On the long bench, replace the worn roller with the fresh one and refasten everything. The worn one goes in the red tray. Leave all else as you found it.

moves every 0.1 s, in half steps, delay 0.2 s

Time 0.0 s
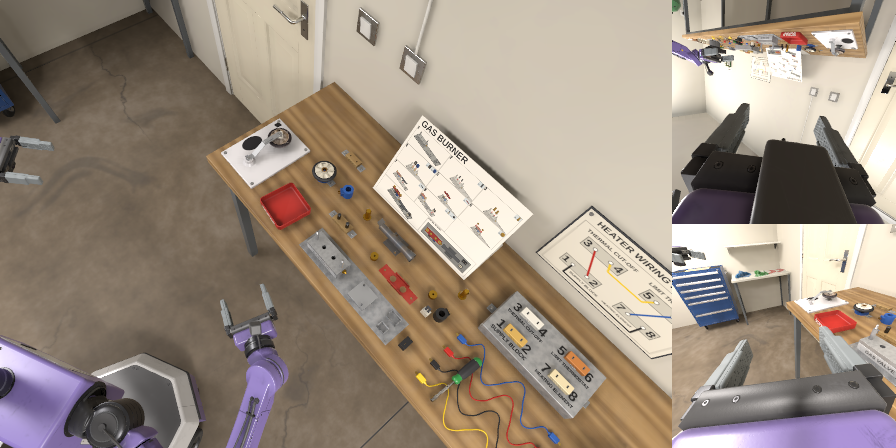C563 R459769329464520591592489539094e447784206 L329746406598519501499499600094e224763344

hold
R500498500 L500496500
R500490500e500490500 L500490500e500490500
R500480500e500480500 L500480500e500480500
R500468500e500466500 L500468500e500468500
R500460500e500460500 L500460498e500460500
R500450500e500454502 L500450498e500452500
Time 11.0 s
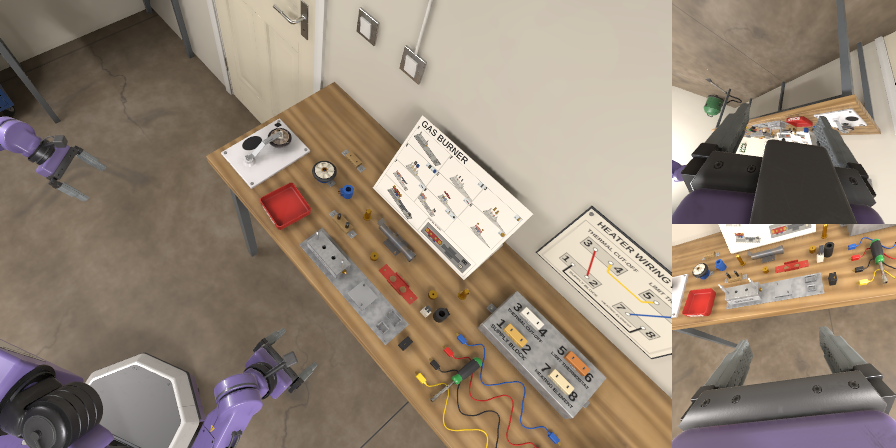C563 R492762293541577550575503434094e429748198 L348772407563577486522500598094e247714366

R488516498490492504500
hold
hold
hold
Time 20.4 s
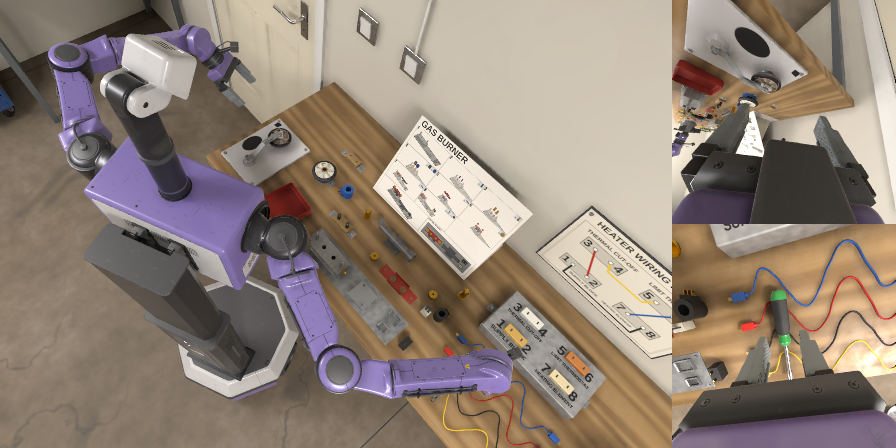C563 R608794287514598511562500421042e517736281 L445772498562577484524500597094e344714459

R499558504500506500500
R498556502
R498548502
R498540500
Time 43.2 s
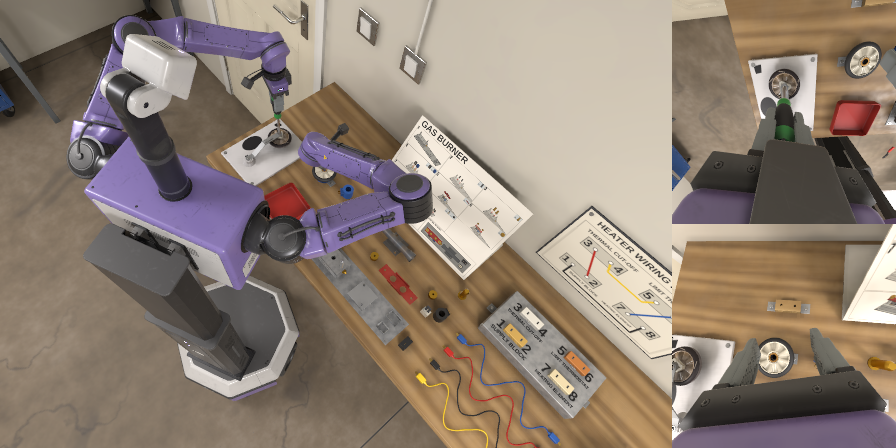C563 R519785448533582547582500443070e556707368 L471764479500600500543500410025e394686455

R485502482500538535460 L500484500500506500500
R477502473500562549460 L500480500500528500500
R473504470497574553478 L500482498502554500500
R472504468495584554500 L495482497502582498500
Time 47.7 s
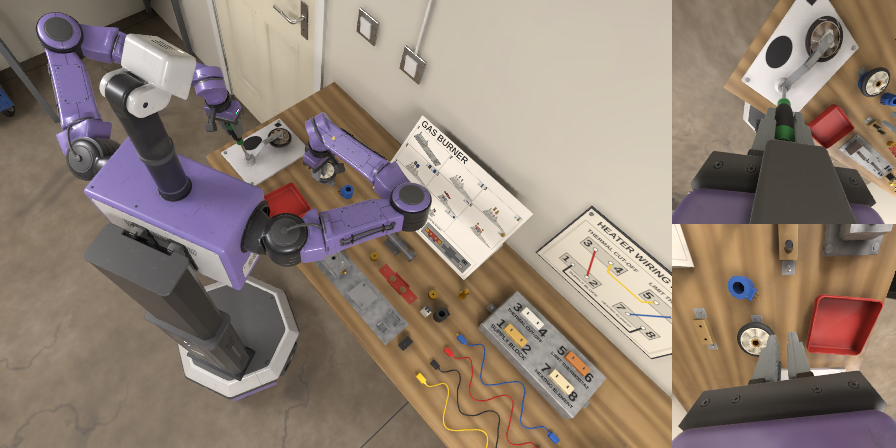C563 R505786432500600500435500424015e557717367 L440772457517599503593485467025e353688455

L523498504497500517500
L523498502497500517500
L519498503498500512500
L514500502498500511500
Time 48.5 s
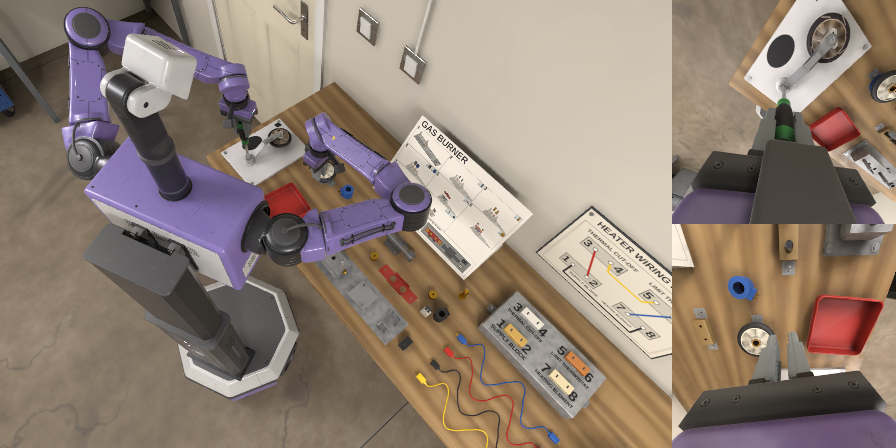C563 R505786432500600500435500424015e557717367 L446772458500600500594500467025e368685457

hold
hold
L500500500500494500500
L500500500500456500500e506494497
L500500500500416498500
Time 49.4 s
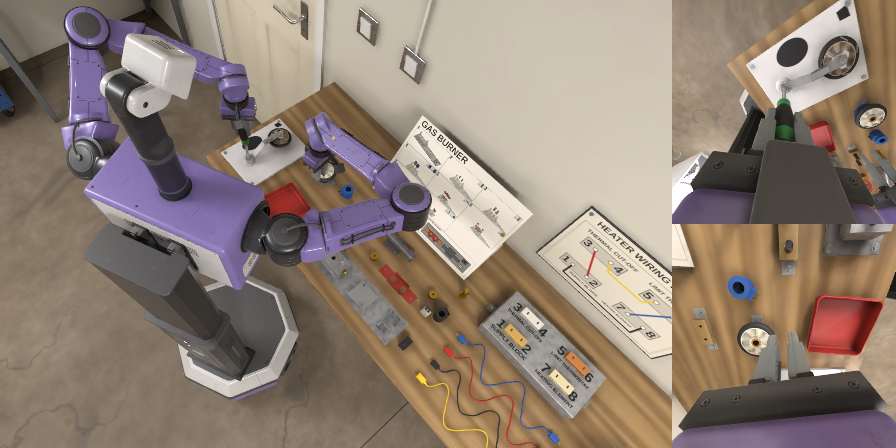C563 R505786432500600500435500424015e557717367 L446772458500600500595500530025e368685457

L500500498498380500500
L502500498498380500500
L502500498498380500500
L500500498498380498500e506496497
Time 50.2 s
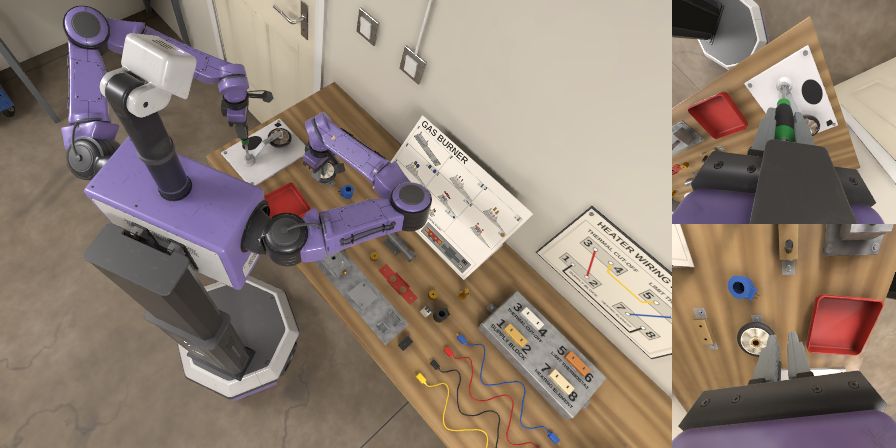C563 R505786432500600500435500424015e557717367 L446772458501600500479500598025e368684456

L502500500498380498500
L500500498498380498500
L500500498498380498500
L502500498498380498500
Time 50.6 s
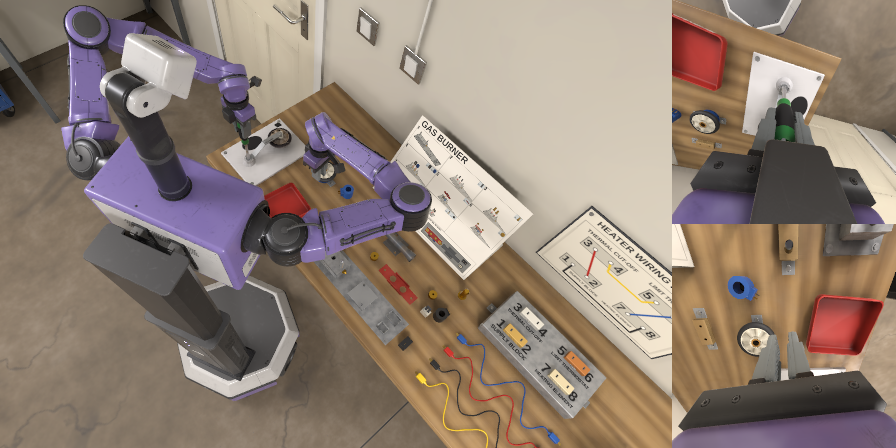C563 R505786432500600500435500424015e557717367 L446772458500600500411500545025e368683456

L502500500498380498500e505492495
L502500500498380498500
L502500500498378498500
L502500500498380500500
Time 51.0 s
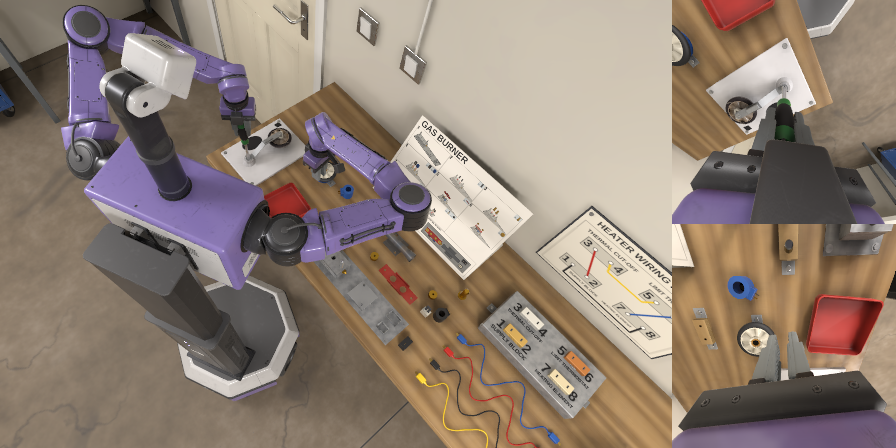C563 R505786432500600500435500424015e557717367 L446772458501600500405501468025e369682455

L502500500498380498500
L500500500498380498500
L500500498498380498500
L502500500498386498500
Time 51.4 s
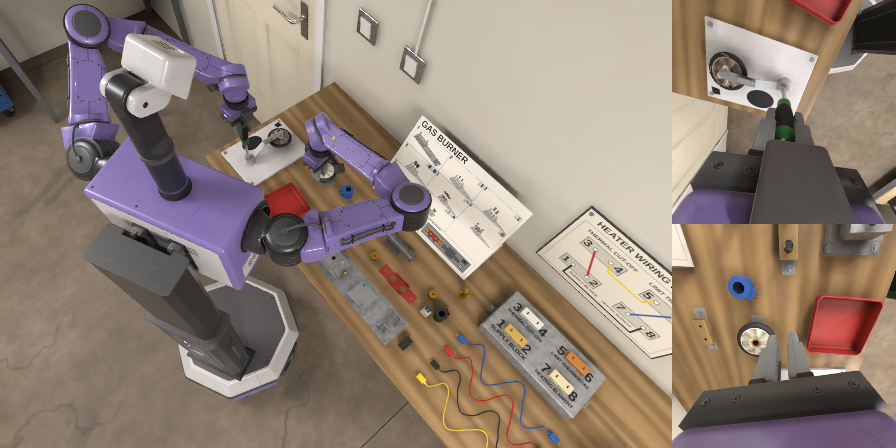C563 R505786432500600500435500424015e557717367 L446772458500600500447500415025e369681455

L502500500498424500500
L502500500500464500500
L500500498500492498500
hold
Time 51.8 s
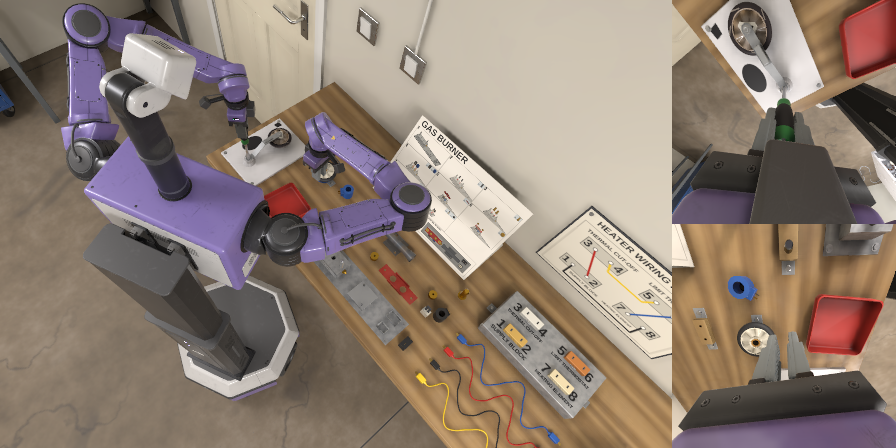C563 R505786432500600500435500424015e557717367 L446772458500600500508500400025e370681455

hold
hold
L502484500
L502466500
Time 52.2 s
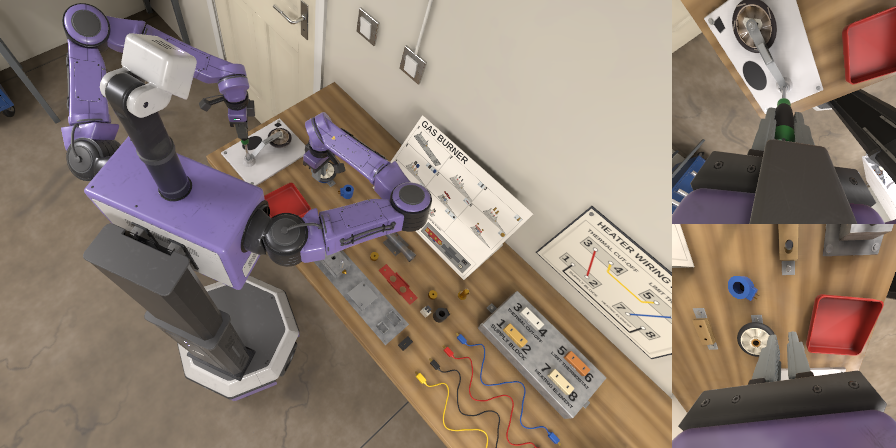C563 R505786432500600500435500424015e557717367 L446772458501600500508500400025e369681455

L501440506
L497428517500500498500
L486440547504500487500
R496500503 L474466575508500476500
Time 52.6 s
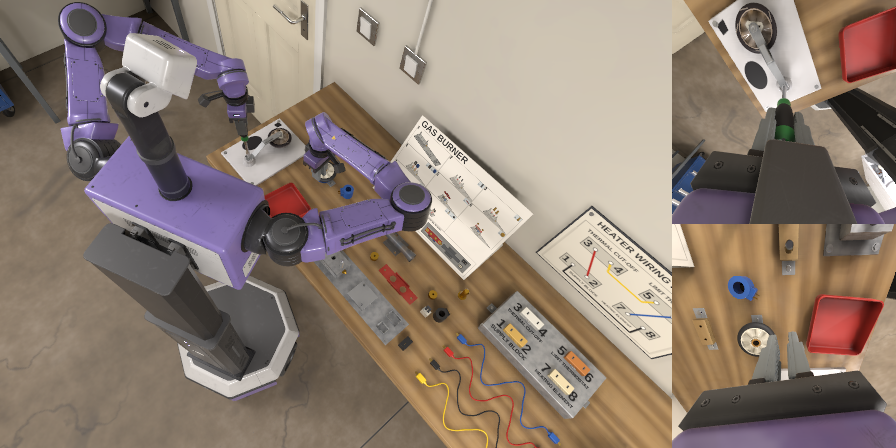C563 R505786432500600500435500424015e557717367 L446764459501600500508500400025e367678452

R485502521 L466488597511498470500
R469502542 L463498606513498469500
R452504565 L465506607513500469500
R442506579 L467508607513500469500
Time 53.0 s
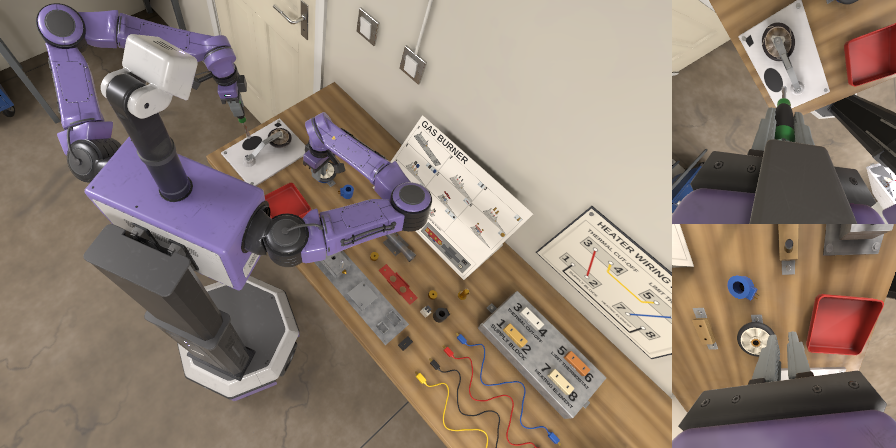C563 R504787434500600500435500424015e555717371 L442758473516599505508503400025e352682452

R436508588 L469510607513500471500
R432508591 L469510607513500469500
R432506593 L469510605513500469500
R432506593 L471512602511498470500
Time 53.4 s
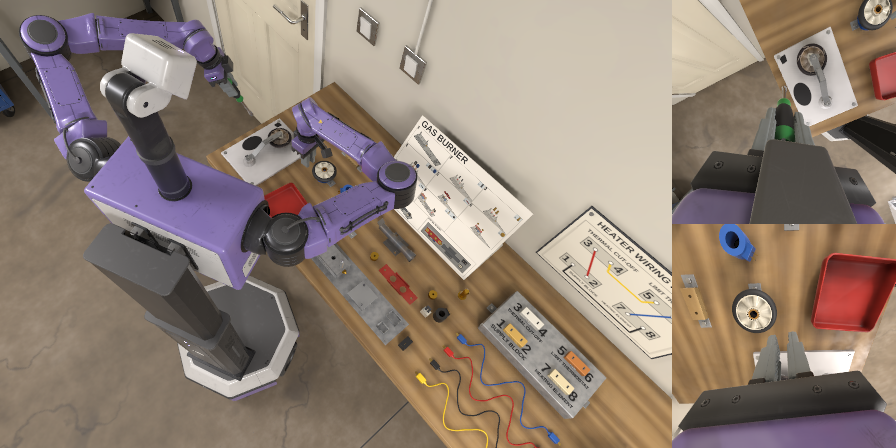C563 R491788451500600499435499424015e545718389 L435760496538592513510510401025e341692452

R432506591 L476512587510498474500
R434506590 L483510570509500480500
R437508586 L491504540506500489500
R444514576
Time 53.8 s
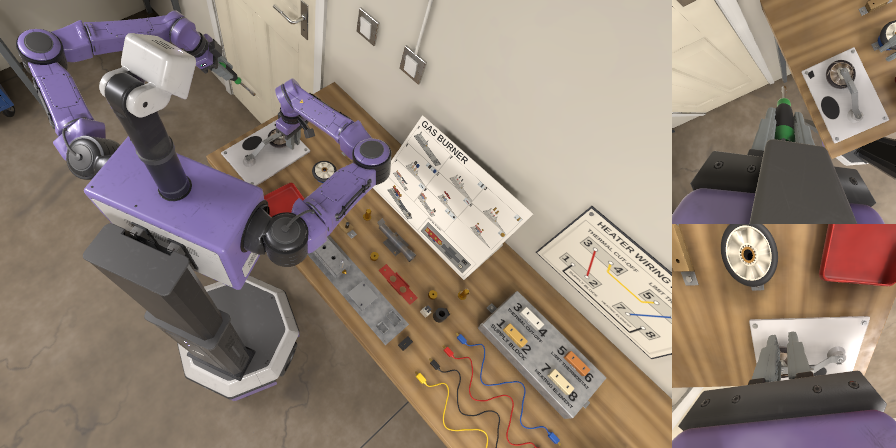C563 R479789468500600499435499424015e530720404 L430762513553583519512515402025e336701452

R462524551
R482532525
R497526507
hold
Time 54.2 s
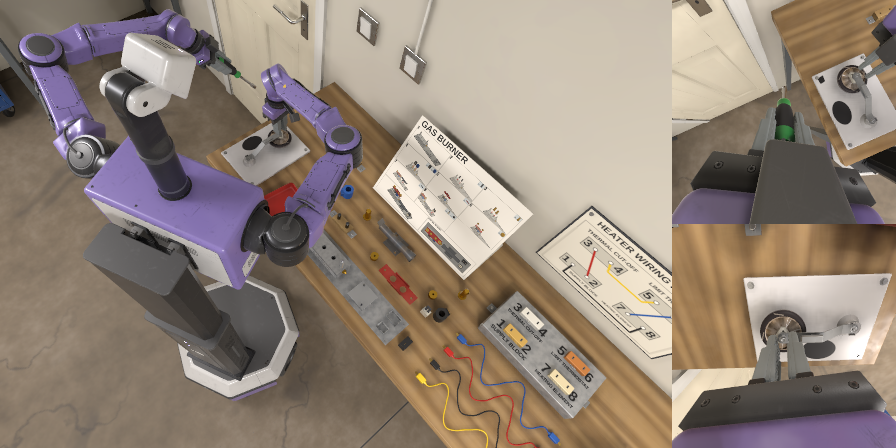C563 R471793479500600499435499424015e517723411 L429762516554581520513516402025e336702452

hold
hold
hold
hold
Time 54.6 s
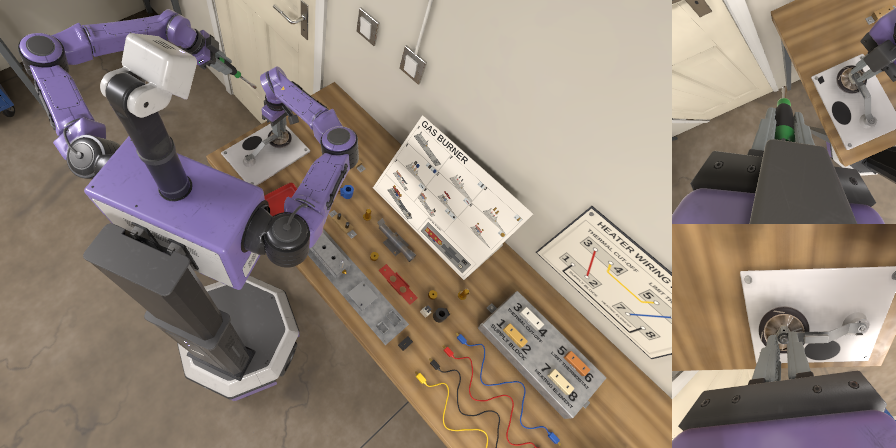C563 R471795479500600500435500424015e517724411 L430762515554582520513516402025e336702452

hold
R500508500
R500514500
R498514500
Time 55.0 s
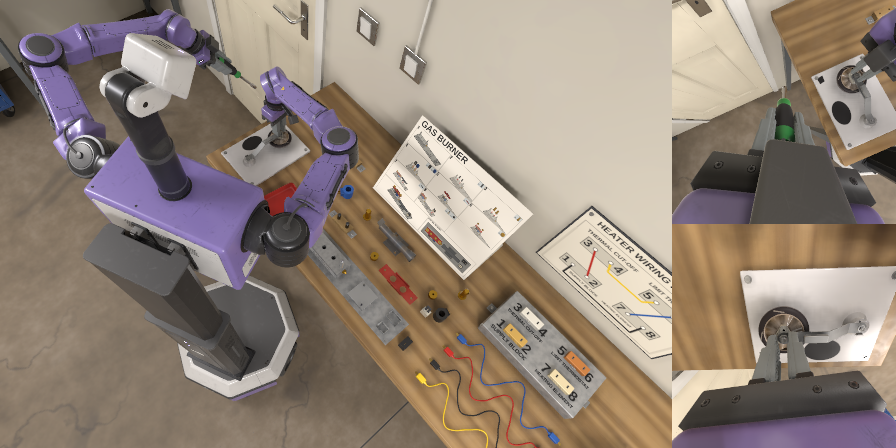C563 R471795479500600500435500424015e517724411 L430762515554582520513516402025e336702452

hold
R500502500
hold
R502500500500500500491
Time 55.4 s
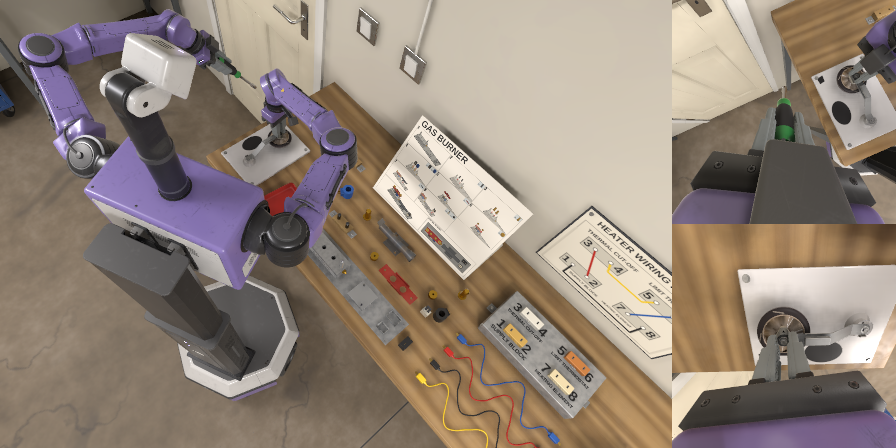C563 R470797480500600500435500424015e516725411 L430762515554582520513516402025e336702452

hold
hold
hold
R500500500500476500497
R500500500500432500500
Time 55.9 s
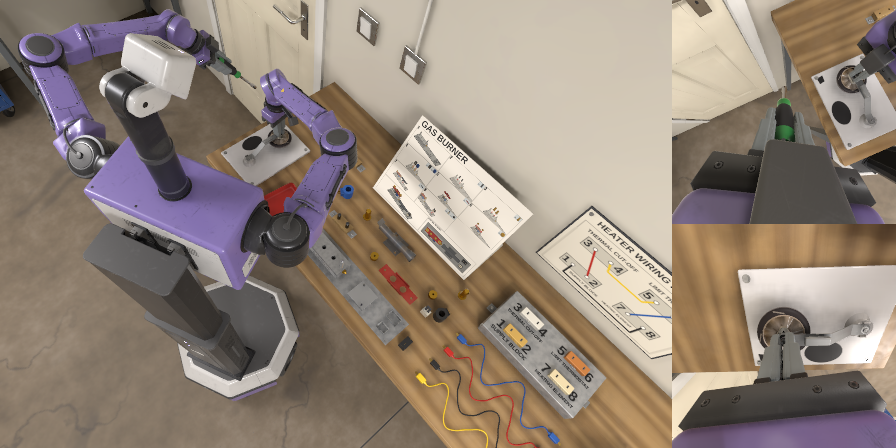C563 R470797480500600500436500423007e516725411 L429762515554582520513516402025e336702452

R500500500502396500500
R500500500502380500500
R500500500500376500500
R502500500500376500500
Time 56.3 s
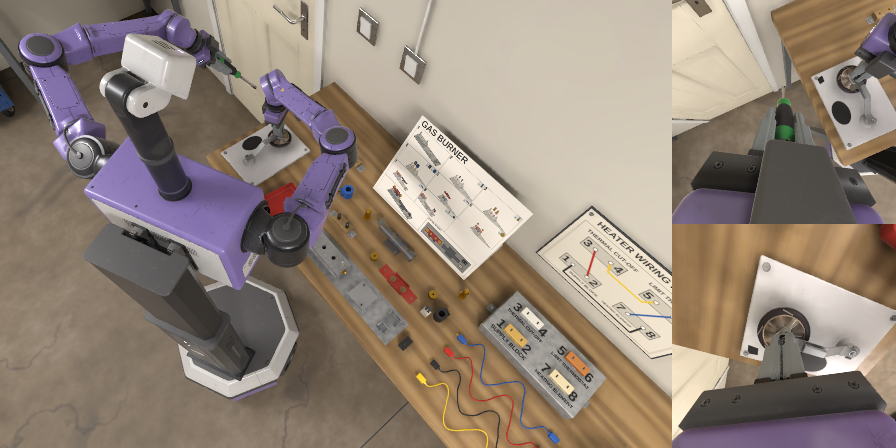C563 R470797479500600500486500401007e516723412 L430762515554582520513516402025e336702452

R502500500500376500500
R500500502500376500500
R500500502500376500500
R500498502500376500500
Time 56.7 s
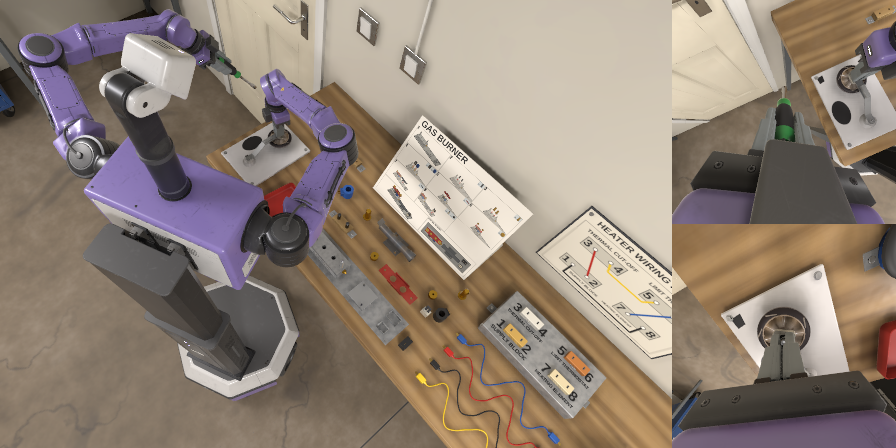C563 R470797479500600500562500422007e516721412 L429762515554582520513516402025e336702452

R500498502502376500500
R500498502502376502500
R500498502500376502500
R500498502500376500500
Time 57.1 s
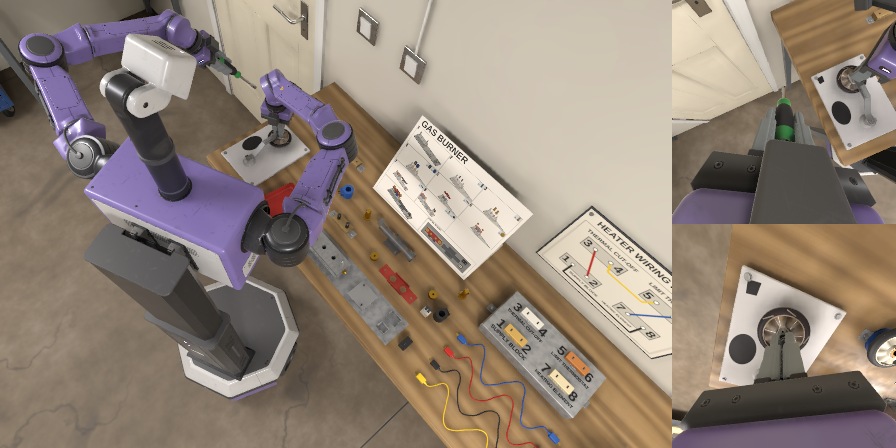C563 R471797479500600500600500491007e515719412 L430762515554582520513516402025e336702452

R500498502502376500500
R500498502502376500500
R498498502500376502500
R498498502500374500500
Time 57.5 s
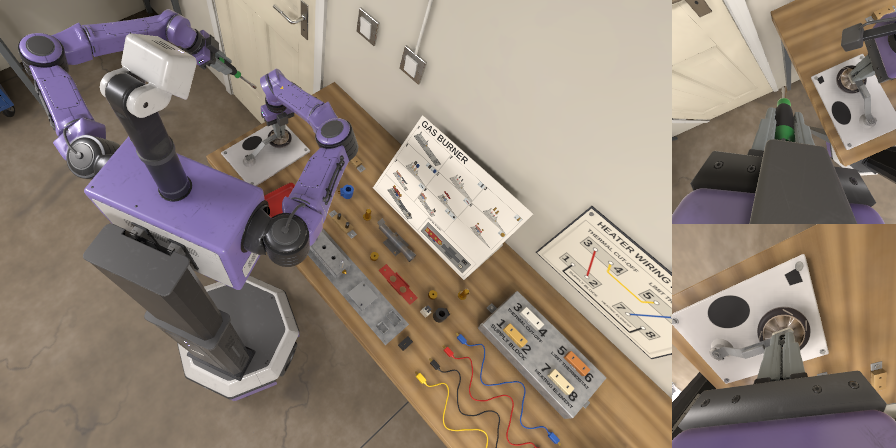C563 R471797479500600500575500566007e515717412 L430762515554582520513516402025e336702452

R498498502500376500500
R498498502502376500500
R498498500500376502500
R498498500500376502500
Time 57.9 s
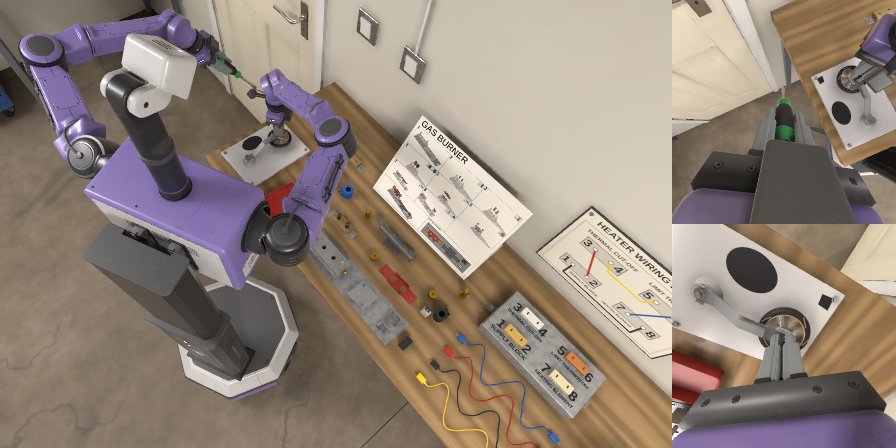C563 R471797479500600500493500600007e514716413 L430762515554582520513516402025e336702452

R498498500500376500500
R498498500500376500500
R498498500500376500500
R498498500500376502500
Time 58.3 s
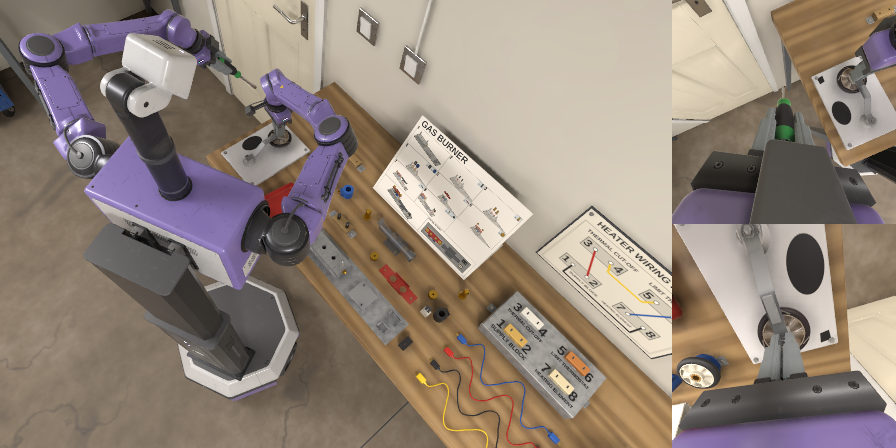C563 R471797479500600500429500571007e514715413 L430762515554582520513516402025e336702452

R500498500500400502500
R500498500500442500500
hold
hold
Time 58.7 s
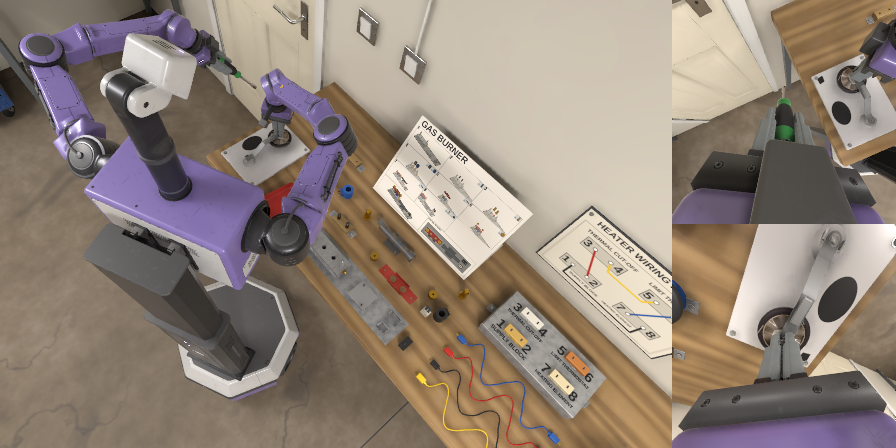C563 R471797480500600500401500513007e513714413 L430762515554582520513516402025e336702452

hold
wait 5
R500498500500500500508
hold
hold
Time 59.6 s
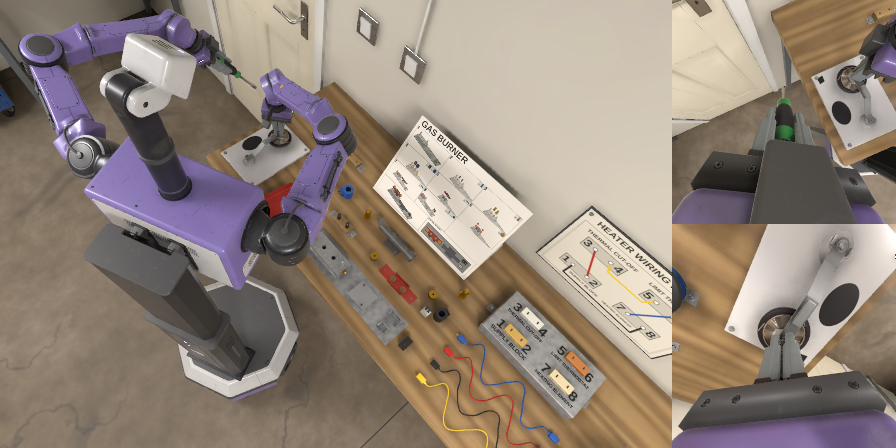C563 R471797480500600500401500512015e513714413 L430762515554582520513516402025e336702452

hold
R500500498500524500500
R500500498500566500500
R500500498500604500500
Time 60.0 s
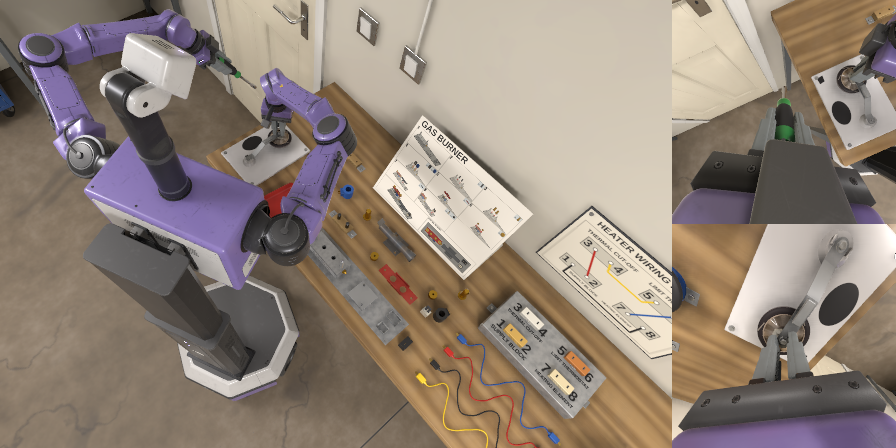C563 R471797480500600500401500516015e513714413 L430762515554582520513516402025e336702452

R500498500500620500500
R500498500500622500500
R500500500500622500500
R500500498500622500500
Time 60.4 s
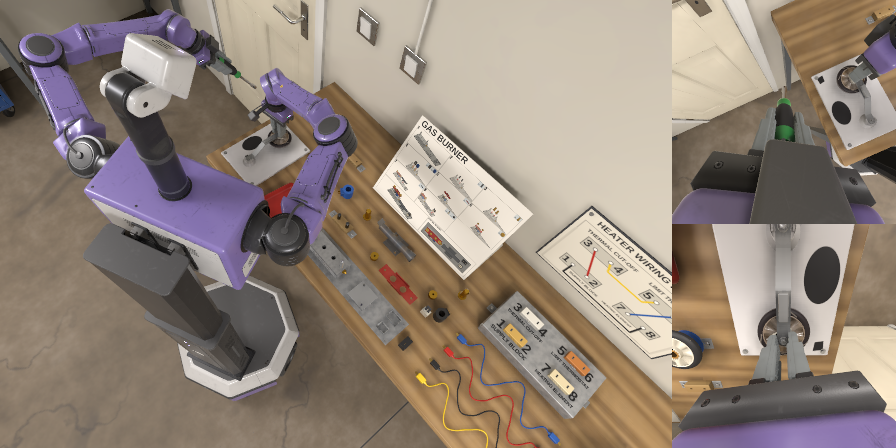C563 R471796480500600500445500583015e514715413 L430762515554582520513516402025e336702452

R500500500500622500500
R502500500500622500500
R500500500500624500500
R500500498500624500500
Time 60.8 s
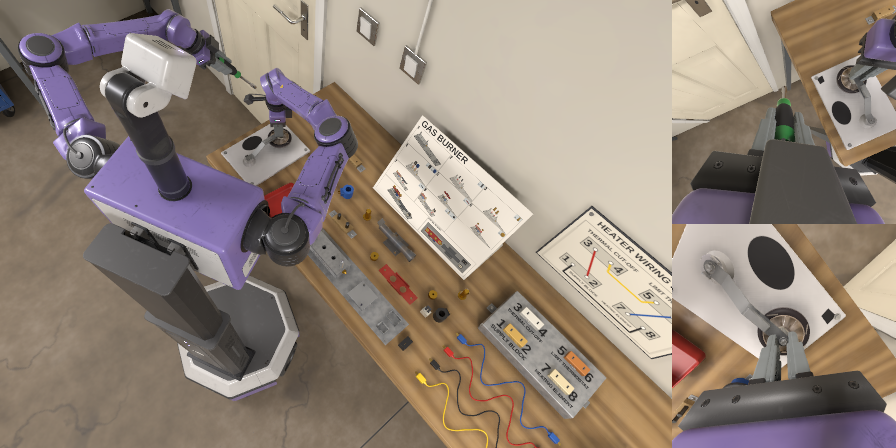C563 R471797480500600500522500598015e514716412 L430762515554582520513516402025e336702452

R500500498500622498500
R502500500500622498500
R500500500500622500500
R500500500502624500500
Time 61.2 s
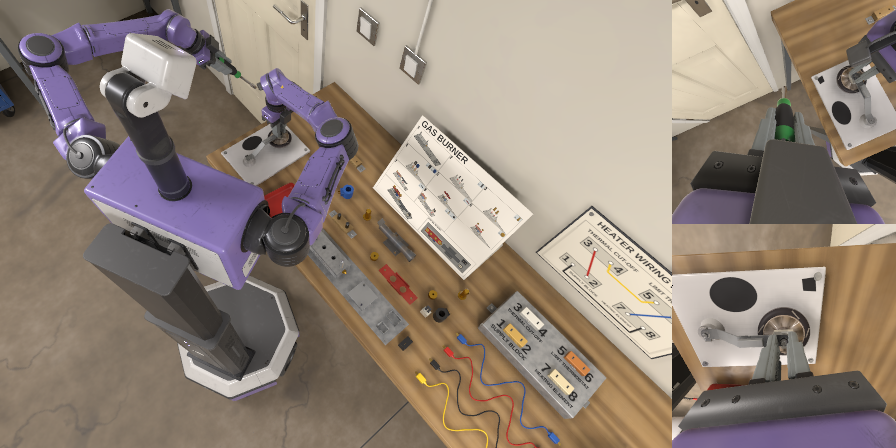C563 R471797480500600500585500552015e515717412 L430762515554582520513516402025e336702452

R500498500500624500500
R500498498500622500500
R500500500500622500500
R500500498500622500500
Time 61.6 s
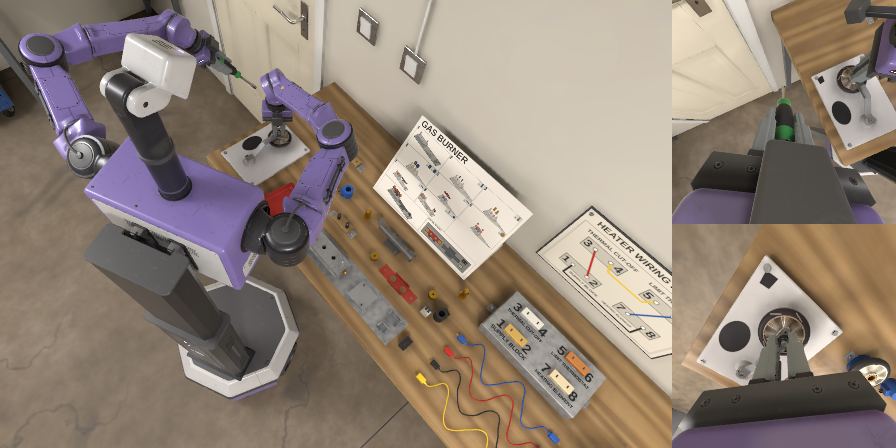C563 R471796480500600500597500474015e515719412 L430762515554582520513516402025e336702452

R500500500500624500500
R500500500500622500500
R500500500500622500500
R500500498500622500500
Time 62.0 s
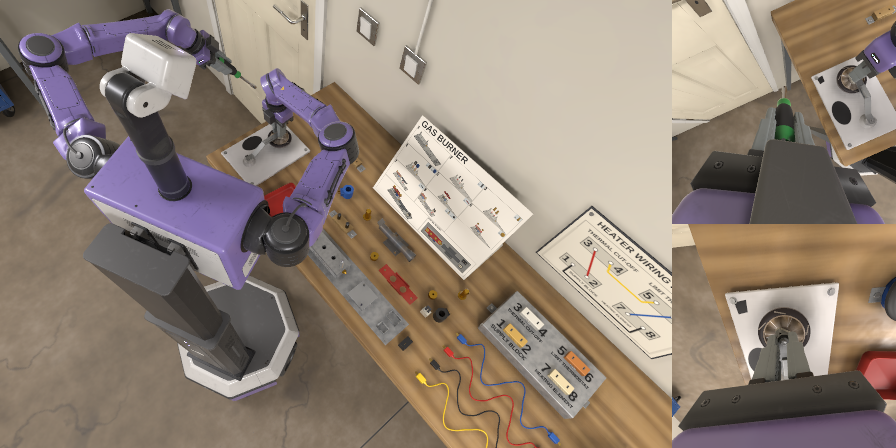C563 R471797480500600500548501413015e516721412 L430762515554582520513516402025e336702452

R500500498498624500500
R500500498498624500500
R502500500500622500500
R500500500500598500500
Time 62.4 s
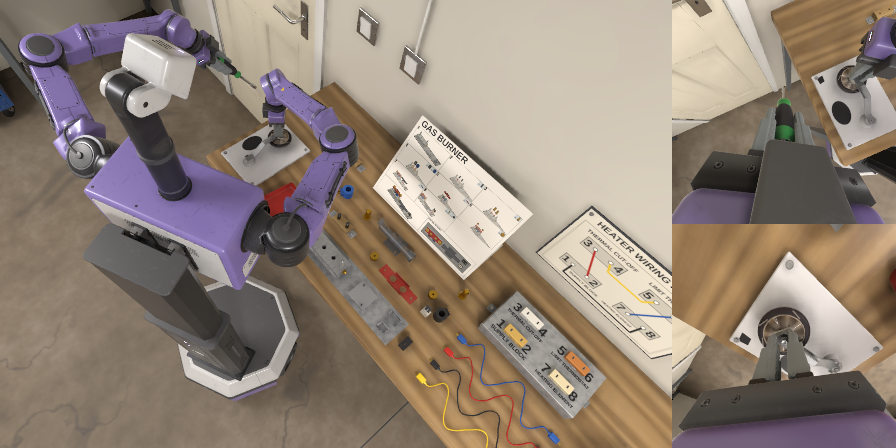C563 R471797480500600500470500405015e516723412 L430762515554582520513516402025e336702452

R500500500500556500500
R500498500
hold
hold
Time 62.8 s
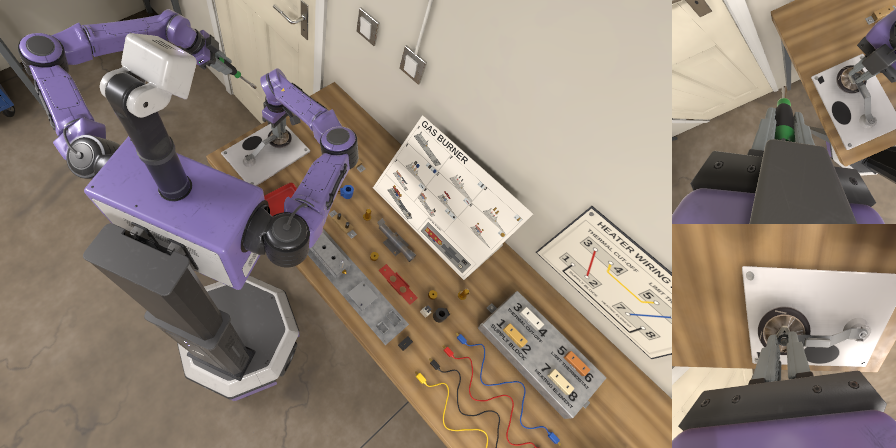C563 R471797480500600500439500421015e517724411 L430762515554582520513516402025e336702452

R500500500500500500492
hold
hold
R500500500500498500497
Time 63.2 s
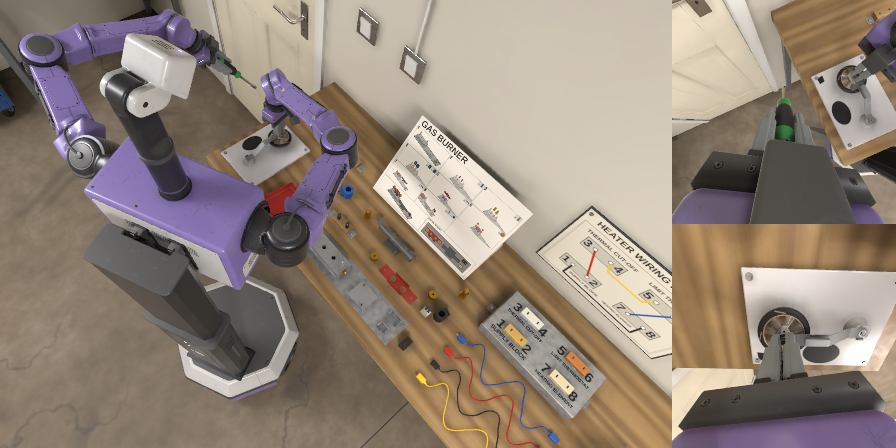C563 R471797479500600500439500421007e517724411 L430762515554582520513516402025e336702452

R500500500500492500500
R500500500500454500500
R500500500500414500500
R500500500500386500500
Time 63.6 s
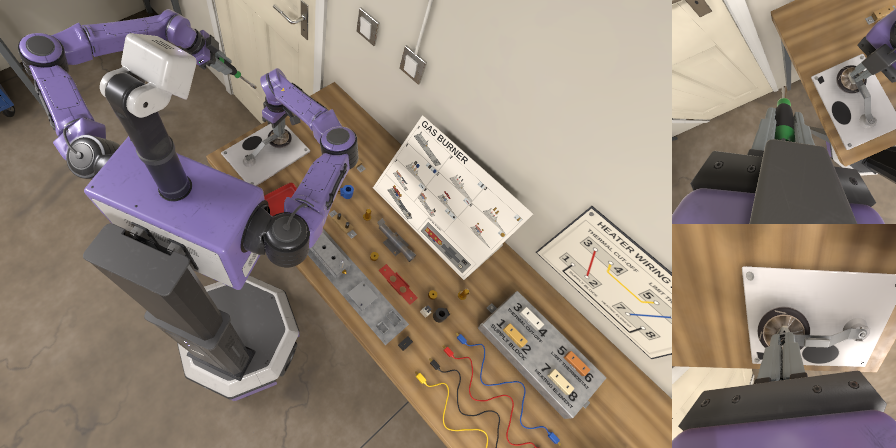C563 R471797479500600500447500415007e517724411 L430762515554582520513516402025e336702452

R500500500500378500500
R500500500500378500500
R500500500502378500500
R500500500502378500500
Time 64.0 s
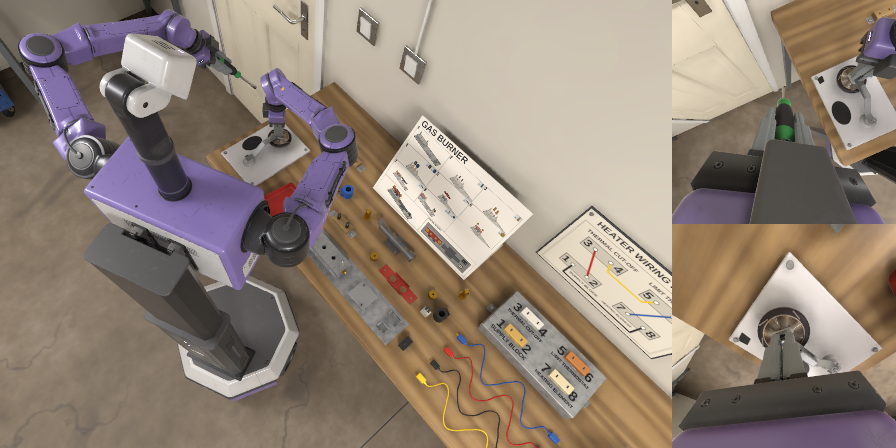C563 R471797479500600499521500402007e516722412 L430762515554582520513516402025e336702452

R500500500500376500500
R500500500500376500500
R500500502500378500500
R500500502500378500500
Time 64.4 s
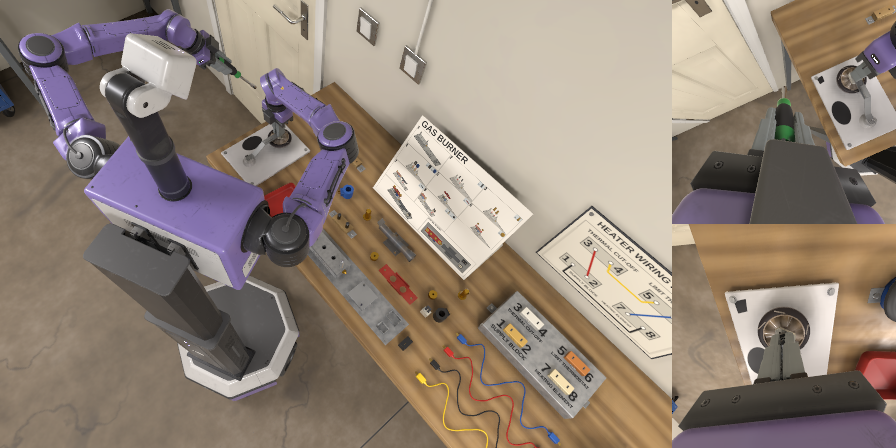C563 R471796479500600500585500448007e515719412 L430762515554582520513516402025e336702452

R500500502500378500500
R500500502500376502500
R500500502500376502500
R500500502502378502500
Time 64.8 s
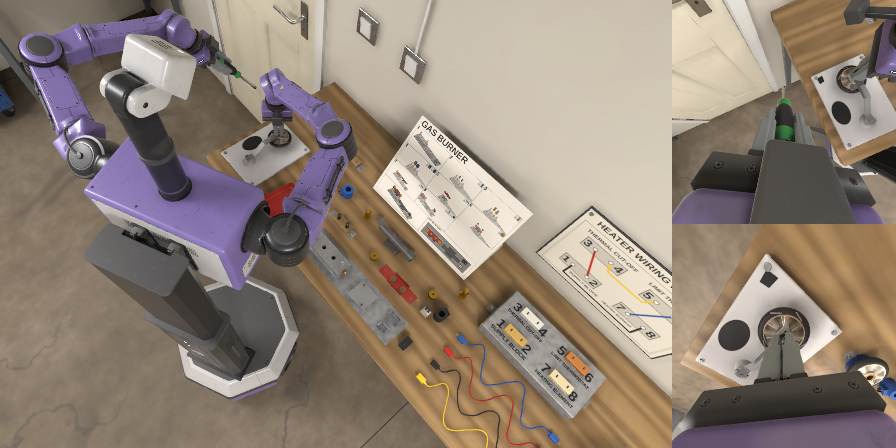C563 R471796479500600499594500535007e515718412 L430762515554582520513516402025e336702452

R500500502502378500500
R500500500500378500500
R500500500500376500500
R500500500500376500500
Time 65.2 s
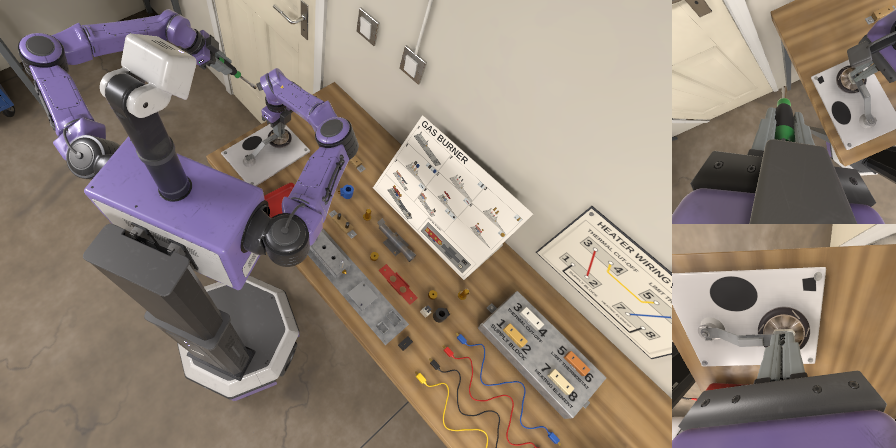C563 R471796479500600500540500592007e514716412 L430762515554582520513516402025e336702452

R500500500500378500500
R500500500500378500500
R500500500500378502500
R500500500500376502500
